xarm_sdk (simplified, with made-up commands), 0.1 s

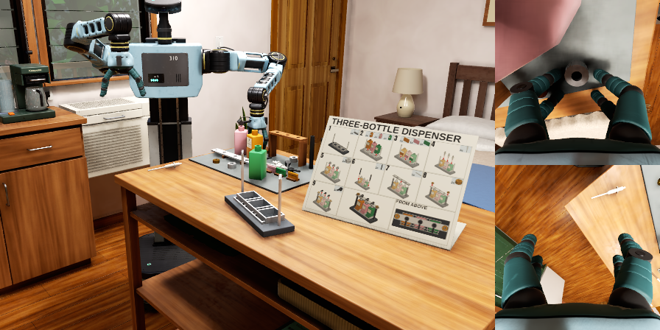R 555 -126 308, 0 0 -100, 0 100 0, 112, tips 19 -66 131, 19 66 131, -19 66 131, -19 -66 131. L 267 379 23, 0 0 -100, -94 -33 0, 43, tips 19 30 131, 19 -29 131, -19 -30 131, -19 30 131. Base. Camera 2141 81 548, -94 13 -31, 13 99 1
right.set_servo_cartesian([554.9, -126.2, 308.4, -179.9, 0.0, 179.9])
right.set_gripper_position(850)
right.move_thumb(18.6, -65.8, 131.2)
right.move_index(18.6, 65.7, 131.2)
right.move_middle(-18.6, 65.7, 131.2)
right.move_ring(-18.6, -65.7, 131.2)
left.set_servo_cartesian([267.4, 379.2, 23.0, 179.9, 0.1, -70.5])
left.set_gripper_position(327)
left.move_thumb(18.5, 29.9, 131.2)
left.move_index(18.6, -29.2, 131.3)
left.move_middle(-18.6, -29.7, 130.9)
left.move_ring(-18.6, 29.5, 131.1)
base.move(0.0, 0.0, 0.0)

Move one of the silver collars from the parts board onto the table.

right.set_servo_cartesian([555.1, -126.1, 308.2, -179.9, -0.1, 179.9])
left.set_servo_cartesian([267.5, 379.2, 22.9, 180.0, 0.1, -70.5])
left.set_gripper_position(181)
left.move_thumb(18.5, 17.9, 131.2)
left.move_index(18.6, -17.2, 131.3)
left.move_middle(-18.6, -17.7, 130.9)
left.move_ring(-18.6, 17.5, 131.1)
base.move(-0.1, 0.0, 0.0)
